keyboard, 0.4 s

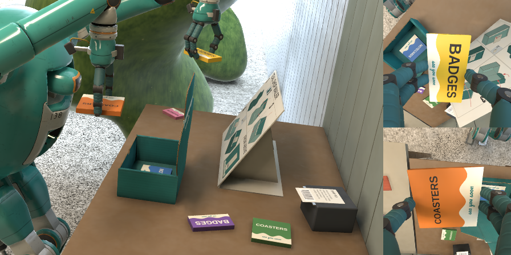R -165 410 1139, 1 100 1, -3 -1 100, 92, tips 0 -56 146, 12 54 147, -12 54 147. L 72 369 1529, 0 100 0, 77 0 64, 50, tips 0 33 145, 12 -33 146, -12 -33 146. Base. Camera 728, 4 37 93, 99 -10 0

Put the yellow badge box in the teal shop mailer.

R> x15 L> x15 B -56 -62 3.7
